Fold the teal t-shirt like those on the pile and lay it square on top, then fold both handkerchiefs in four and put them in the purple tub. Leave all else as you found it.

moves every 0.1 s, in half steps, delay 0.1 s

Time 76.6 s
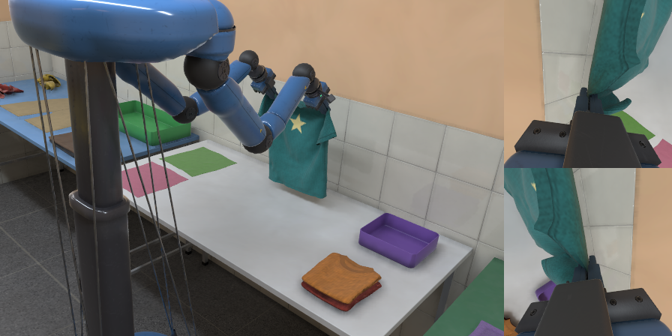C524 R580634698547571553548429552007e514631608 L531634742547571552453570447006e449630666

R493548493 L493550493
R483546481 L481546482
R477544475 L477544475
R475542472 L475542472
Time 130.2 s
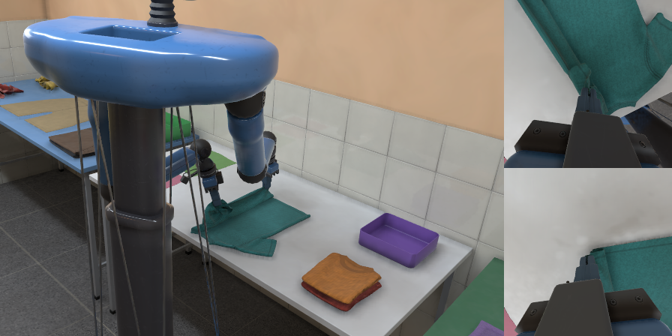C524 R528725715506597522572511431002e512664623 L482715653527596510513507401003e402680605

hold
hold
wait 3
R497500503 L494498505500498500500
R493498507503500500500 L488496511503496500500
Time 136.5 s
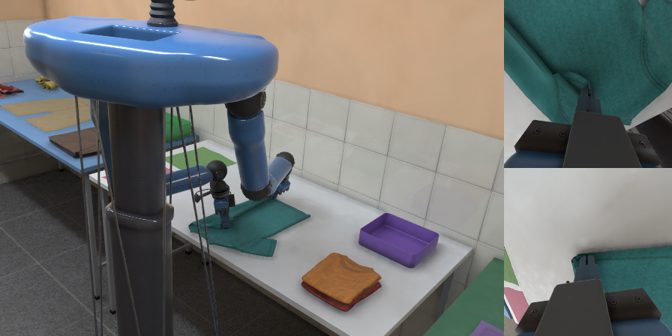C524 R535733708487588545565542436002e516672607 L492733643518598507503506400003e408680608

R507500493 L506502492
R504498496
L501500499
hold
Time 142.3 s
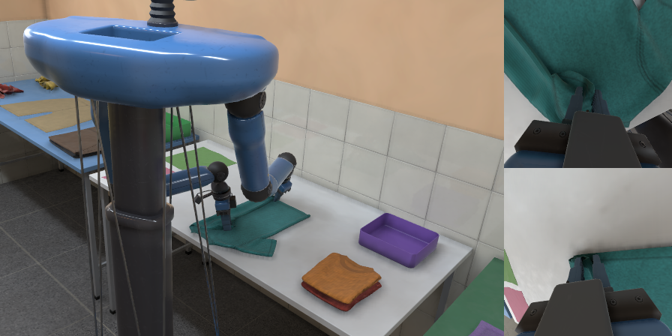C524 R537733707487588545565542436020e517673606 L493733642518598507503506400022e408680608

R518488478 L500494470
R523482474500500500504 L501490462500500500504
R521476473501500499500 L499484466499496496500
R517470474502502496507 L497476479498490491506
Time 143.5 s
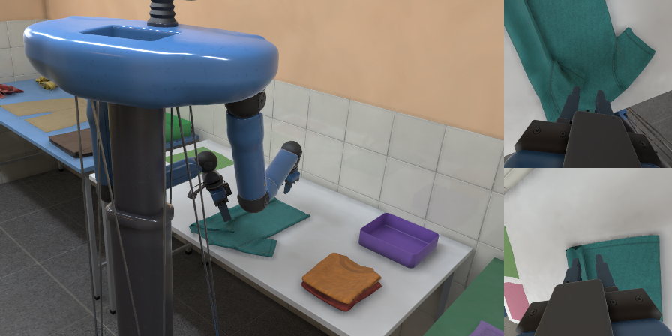C524 R545715693496589546569536437030e514677595 L492717634532594510531499405032e399680604

R505476479496492490500 L488472522499472490500
R505478479498492491500 L487474525499474490500
R505482482498494491500 L489478524499478490500
R504486486498496491504 L490484522499482493500
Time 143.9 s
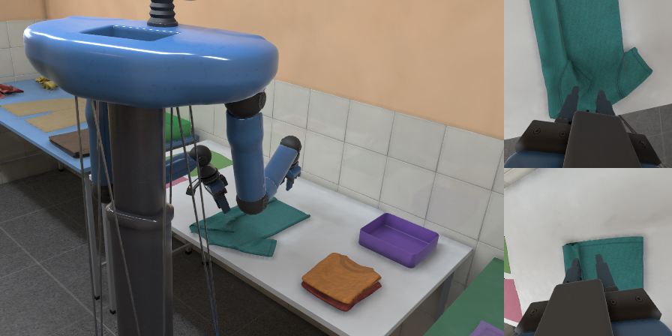C524 R546710688500590544575529441030e513677592 L489711638537592516550495413035e395680603

R503490492499496496500 L492490518499486496500
R502494493500498497500 L494492514499490496500
R502496496 L498496507500494497500
R500498497499500499500
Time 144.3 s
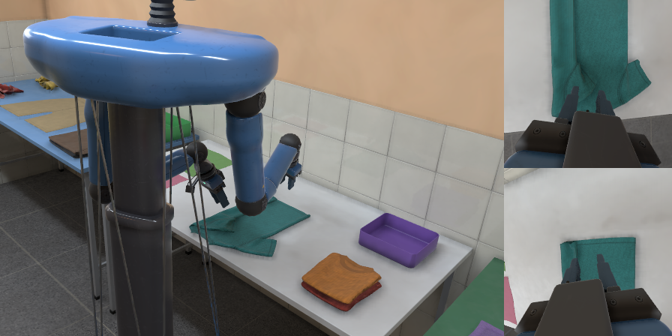C524 R547707686503590543578525442034e513678591 L487708642539590519559492419035e394680602

hold
hold
hold
B500502495
B500505486
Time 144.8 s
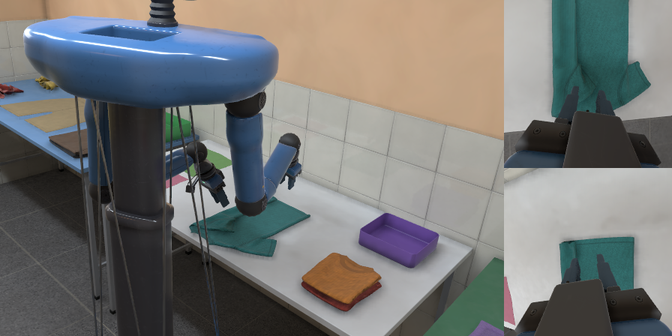C524 R547707686504590543578524442034e513678591 L487708643539590520560492420035e394680602

L497498500 B500508475
L497498500 B499511465
B499514457
B500516449
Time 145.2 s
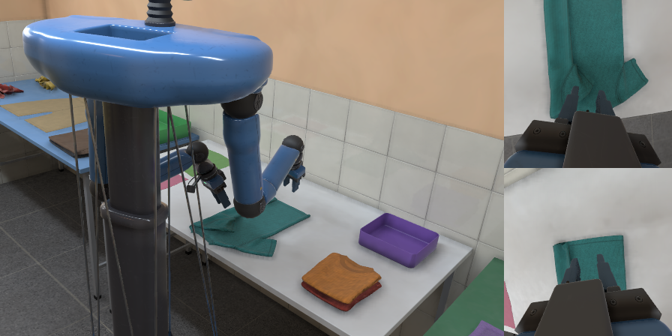C524 R552707679507590542574524437034e511678587 L489708640540590517554492416035e393680606

B501518441
B500520435
B500522430
B501524426
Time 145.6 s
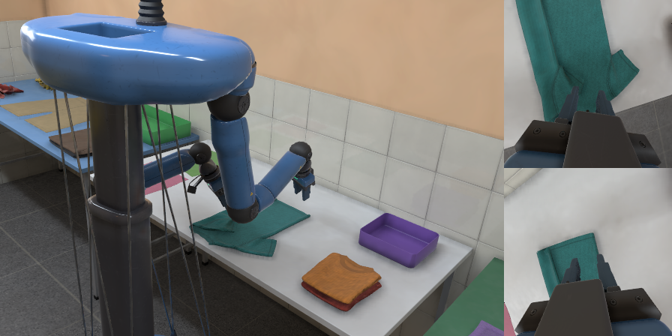C524 R562707661514590541561524425034e506678578 L494708634543590510538492408035e393680618

B501524423
B500524421
B500524422
B501524424
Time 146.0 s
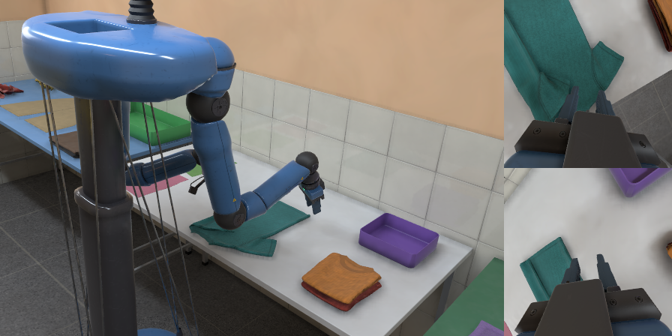C524 R570707636523590536542524412034e496678568 L498708625544590499515492402035e396680633

B501523427
B500522430
B500520435
B500518442
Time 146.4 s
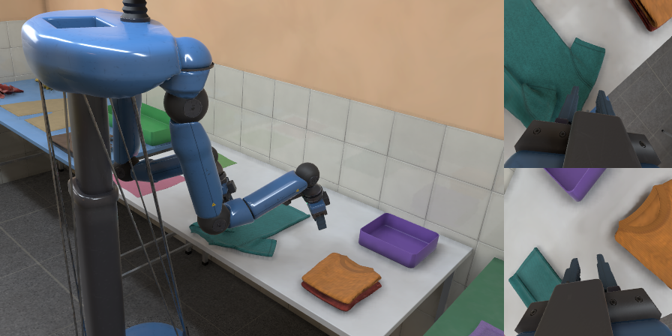C524 R573707610531590530521524405034e485678561 L499708616542590489492492401035e402680647

B500516450
B500513458
B500510467
B500507477
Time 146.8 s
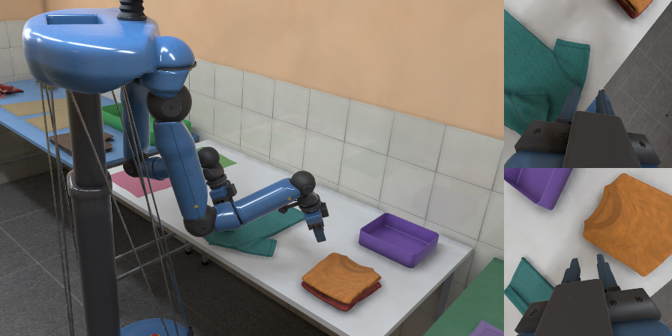C524 R571707591535590525506524403034e476678557 L499708609540590483477492403035e408680655

B500504487
hold
hold
hold
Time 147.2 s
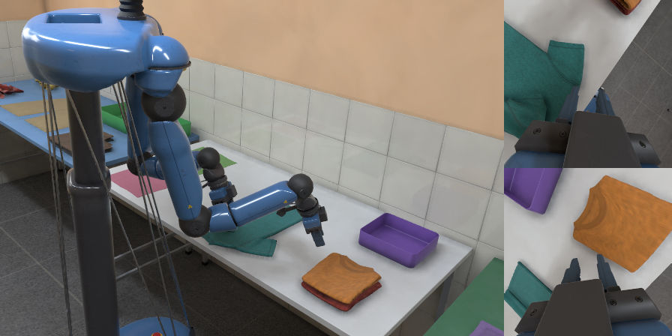C524 R570707586536590523501524403034e474678556 L499708608539590481472492404035e410680657

hold
hold
R497500500499498501500 L508500512501496501500
R493500498499494501500 L517500522501490501500
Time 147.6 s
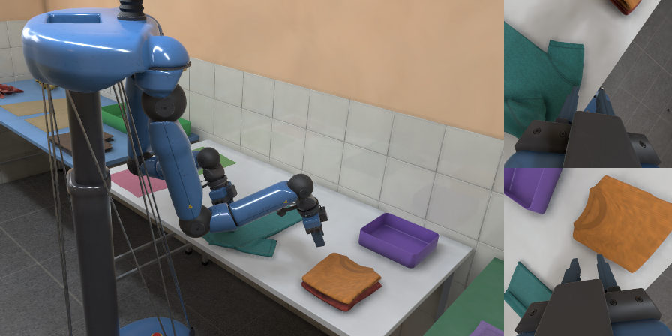C524 R570707586536590523501524403034e474678556 L499708607539590481472492404035e410680657

R489500497500490503500 L528500534504486502500
R486500496498488504500 L537500544506482503500
R482502498497486506500 L549500558507476505500
R477504499495482507500 L557502567508472506500
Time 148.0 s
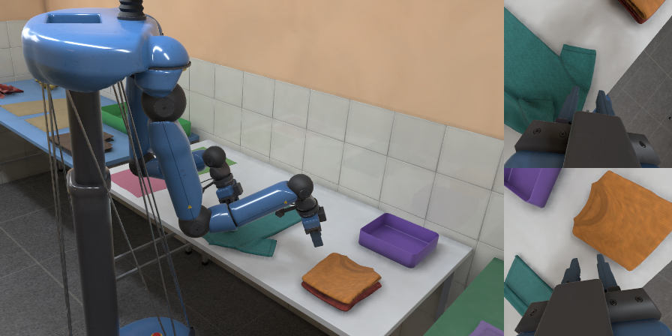C524 R567707586533591524507523403034e473678556 L505708615539591487482494402035e414680655

R473504500495480507500 L560500570508470506500
R471504504495480507500 L562500568510468505500
R471504507495480507500 L562500565510468505500
R470504508497480508500 L562500565508468506500
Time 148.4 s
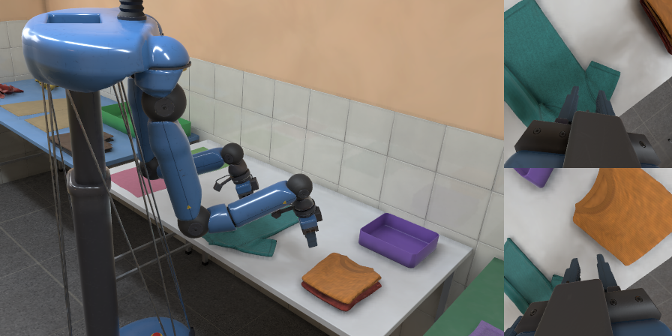C524 R562708586525594525520521404034e473678556 L518709630536593501505500400035e424680651

R467506511497480508500 L562502565508468506500
R468506515495480507500 L562502565510470505500
R469508517495480507500 L563500564510470505500
R468508518495480507503 L562500563508468506500
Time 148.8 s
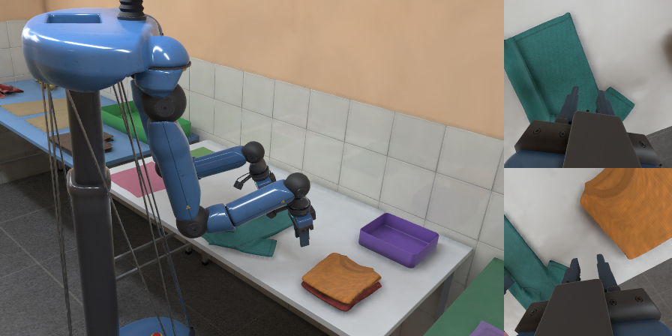C524 R555709588516595525534519408034e472678556 L532709644530594515529507404035e439677649

R466510520493478507500 L562504560504470504500
R466514520488476505500 L564510556497472503500
R465520524486476502500 L564518553491476502500
R463526528483476502500 L565526549490478501497
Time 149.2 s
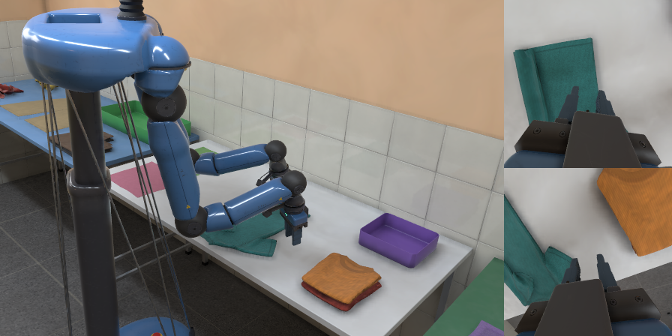C524 R548712592507597521548515414034e470678557 L546711658521595524550510414035e456671650

R462530529483476502500 L566532546490478501500
R460532531484478501500 L562536541490478501500
R466530528487480501500 L555534534489482499500
R472524523489484499500 L545528526492486500500
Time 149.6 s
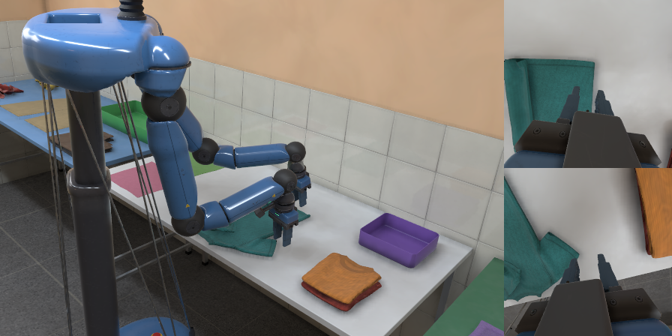C524 R539718599504599510563505422037e467679559 L561718669516597519564505423032e472662655

R476518519490488501500 L535522517494488500500
R482514513494490503500 L524514511496492498500
R493506507 L511506506
L504502502
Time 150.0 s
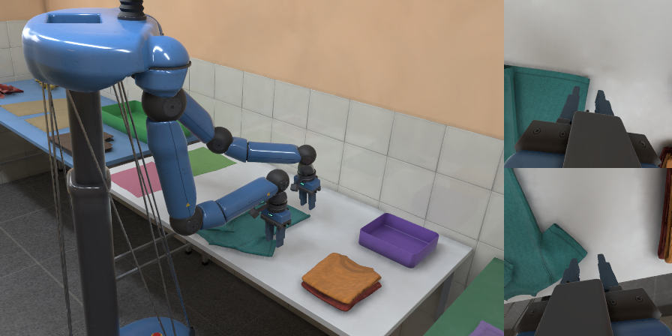C524 R534723603502600503571500429037e466679560 L569723673514598516571502429032e482653658

L499500499500500500500
hold
R500500500
L500500500
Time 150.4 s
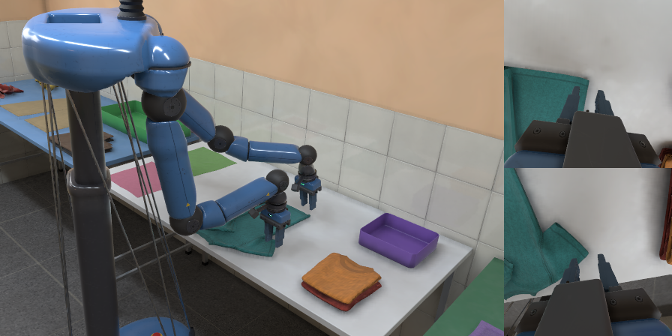C524 R534723603502600503571501430037e466679560 L569723674514598516571501430032e482653658

R497504503 L499506501
R491514505497500500500 L495514507
R490520507 L492520510
R490522507499500501500 L492524510
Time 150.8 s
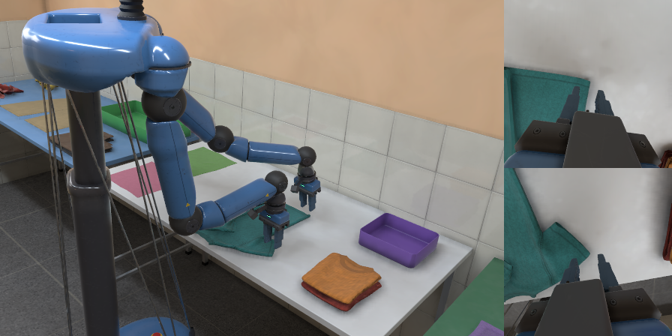C524 R533725604502600501571500429037e466679560 L569725674514598516571501429032e482653659

R491524505497500503500 L493524507499500501500
R496524504 L496524504
R499524501 L499522501
R499526499 L500522500
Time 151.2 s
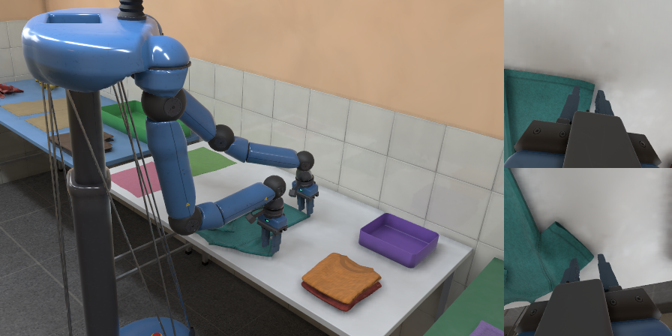C524 R531731605501600500571499429037e465679560 L567731676513598515571501429032e483652659

R499522499 L501518499
R500516500 L500514500
R500510500 L500510500
hold
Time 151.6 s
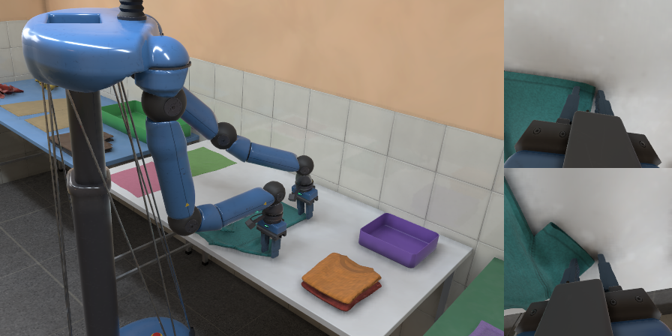C524 R531735605501600500571500429037e465679560 L567735676513598515571501429032e485650660

R500500500
hold
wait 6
R500500500 L500502500
R500502500
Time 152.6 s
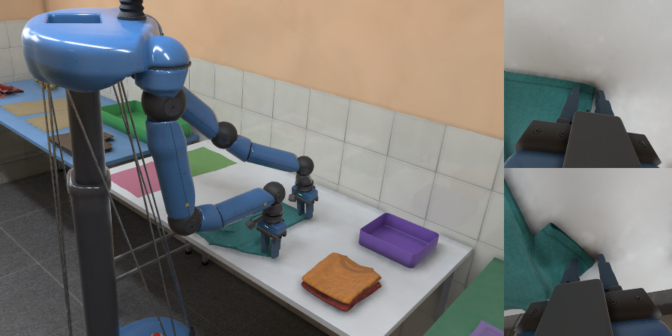C524 R531736605501600500571500429037e465679560 L568735676513598515571501429032e485649660

hold
L499502501
R500502500
L500502500
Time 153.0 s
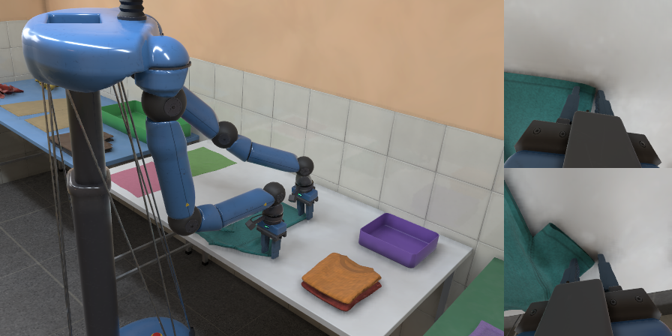C524 R531736605501600500571500429037e465679560 L568736676513598515571501429032e485649660

L500504500
R499500501499500501492 L499504501499500499494
R497500503 L497502503
R497500506500500500485 L496502504500500500487
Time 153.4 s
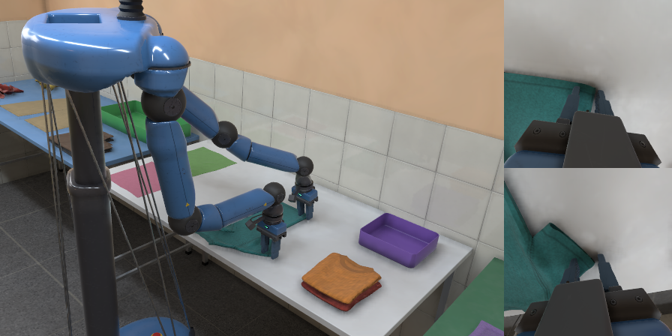C524 R531736605500600500571500429037e465679560 L567736676514598515571500429032e486649660

R494500505 L494504505
R494500505500500500486 L494502505500500500486
R494500505 L494504505
R495502507500500500494 L494504505500500500496
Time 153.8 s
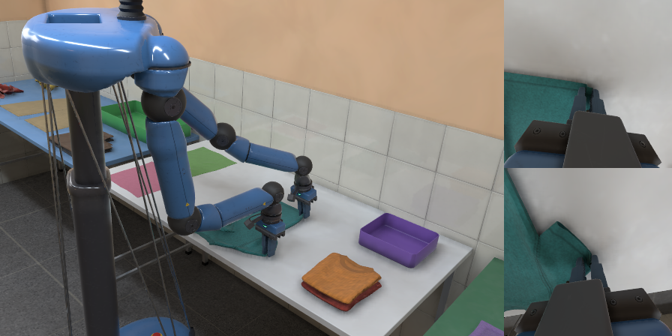C524 R530736607500600500571499429015e465679560 L567736677514598515571501429012e484651660

R496504504 L494504505
R496502504500500500495 L494504505500500500495
R494502505 L493504507
R496504504
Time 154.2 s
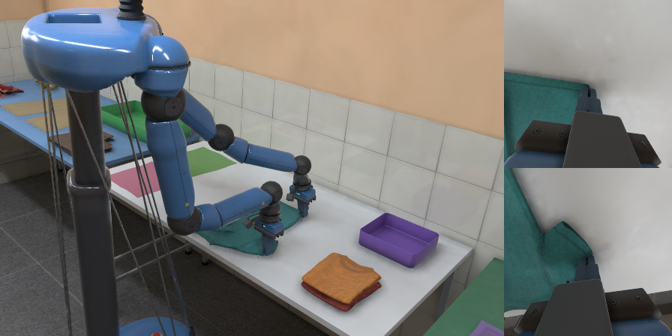C524 R529736608501600500571499429003e465679560 L566736678514598515571500429003e483652661

hold
L497506503
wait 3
R497496503503500500500 L497504503
R496490504504500499500 L497500503499500499500
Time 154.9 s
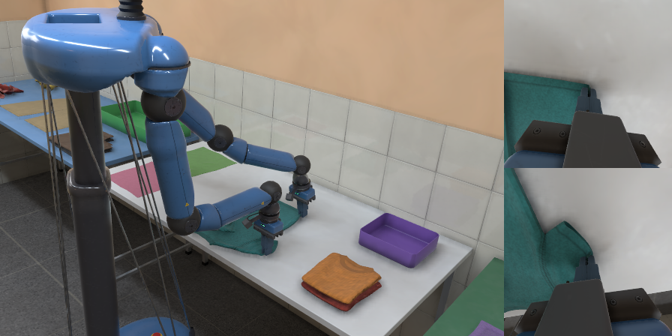C524 R529736608501600500571500429003e464679560 L565736678514598515571500429003e482653661

R495482507506500497500 L497496503499500496500
R491474508507500496500 L497492503499500496500
R485468511510500496500 L496488504499500496500
R482464513513500496500 L494486503499500493500
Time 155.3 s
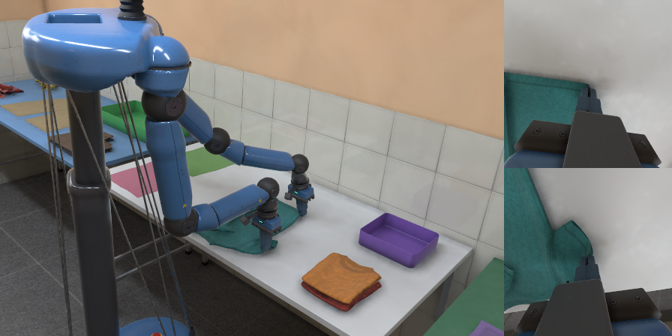C524 R527732610503600505571502429003e462679558 L565735679517598514571498429003e479656661

R481462517513500496500 L494488503498498491500
R478466520513500496500 L494488505498498491500
R478470523512500495500 L493490507496500493500
R476472524510502496500 L493492507496500493500
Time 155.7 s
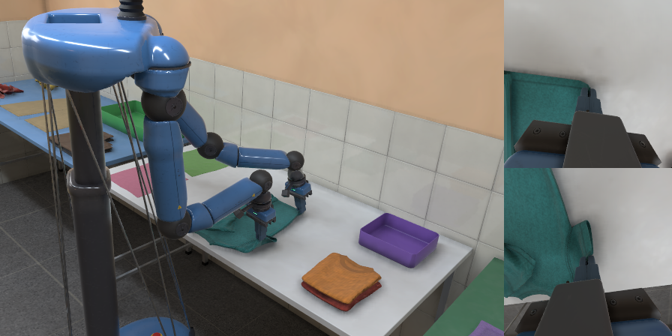C524 R522724614506599515571506430003e458680556 L563732680522597512571492430003e473661661

R475472526509502498500 L493492507496500493500
R472476525507500499500 L491492508495500494500
R470480527506500497500 L491492508495500494500
R472480528506500497500 L491494508496500493500
